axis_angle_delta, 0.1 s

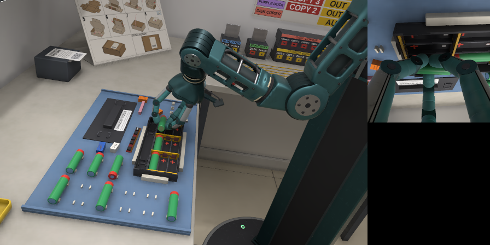R 337 -312 863, 28 -20 -94, 93 31 22, 13, tips 0 -9 153, 8 5 152, -22 13 154. Base. Camera 769 194 1296, -59 -60 -54, -77 62 14

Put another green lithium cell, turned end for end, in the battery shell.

position: -0.1 -0.1 0.0; rotation: -0.98 0.18 0.00 0.3; gripper: 0.0; thumb: 0.0 0.1 0.0; index: -0.3 -0.2 -0.2; middle: 1.0 -0.6 -0.4
base: 0.0 0.0 0.0
